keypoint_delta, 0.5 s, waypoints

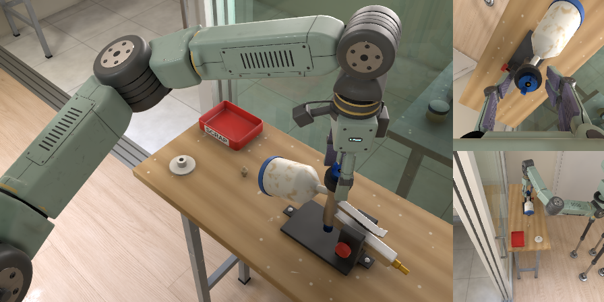R 162 534 458, 0 100 0, 11 0 99, 62. Base. Camera 714, -3 72 70, 100 5 0

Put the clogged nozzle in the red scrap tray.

R499465500500501505499501496 B500500500
